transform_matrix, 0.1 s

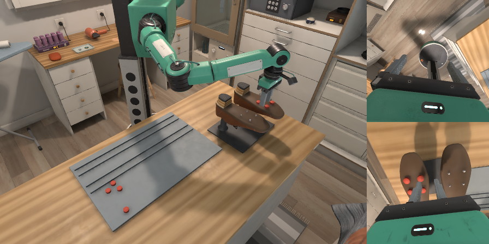R 622 -519 194, 0 0 -100, -62 -78 0, 34. L 417 185 370, 0 0 -100, 0 -100 0, 110. Base. Camera 376 -1391 797, -9 75 -65, 99 12 0
right matrix: 0.782 -0.623 0.002 0.622 -0.623 -0.782 -0.003 -0.519 0.004 0.001 -1.000 0.194; gripper: 0.034
left matrix: 1.000 0.001 0.002 0.417 0.001 -1.000 0.000 0.185 0.002 0.000 -1.000 0.370; gripper: 0.110
base: 0.000 0.000 0.000

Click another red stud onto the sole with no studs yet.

right matrix: 0.782 -0.623 0.001 0.576 -0.623 -0.782 -0.002 -0.552 0.002 0.001 -1.000 0.200
left matrix: 1.000 0.001 0.002 0.416 0.001 -1.000 0.001 0.184 0.002 -0.001 -1.000 0.371
